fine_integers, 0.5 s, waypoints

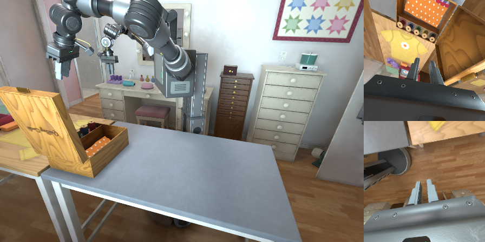R 430 -300 332, 0 1 -100, 87 -50 0, 15. L 585 334 440, 30 -26 -92, 44 89 -11, 26. Base. Camera 375 1159 590, -30 -85 -42, -95 32 3
42957,-29953,33223,-27155,-15671,-28,1495,58528,33368,44039,5979,27032,-2713,2562,0,0,0

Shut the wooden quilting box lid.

42883,-29894,33265,-27156,-15671,-26,1495,62654,42532,47039,6663,25329,-3471,2562,-2,0,-2
